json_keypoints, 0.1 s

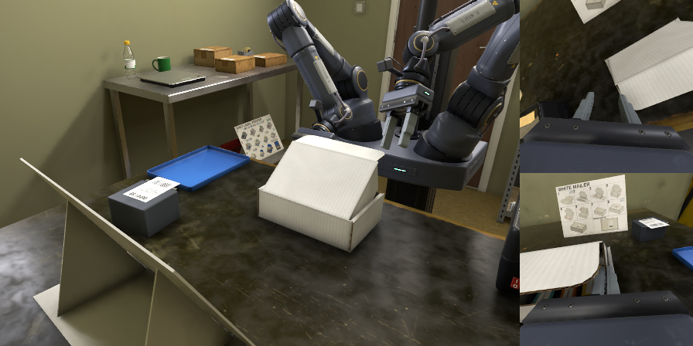R 520 -95 103, 95 1 -32, -1 -100 -5, 2. L 488 145 203, 60 9 -80, -39 -84 -39, 45. Base. Camera 1314 444 515, -70 -58 -42, -63 77 -1
{"right": {"points": [406.4, -96.7, 140.4, 520.3, -84.6, 103.0, 520.1, -106.4, 102.0]}, "left": {"points": [416.5, 133.3, 298.5, 475.5, 117.3, 190.2, 500.7, 171.7, 215.5]}, "base": [0.0, 0.0, 0.000]}

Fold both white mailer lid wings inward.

{"right": {"points": [406.5, -96.8, 139.8, 520.6, -85.5, 103.1, 520.5, -105.5, 102.0]}, "left": {"points": [443.3, 106.5, 318.1, 471.3, 83.6, 198.4, 517.0, 131.9, 220.4]}}
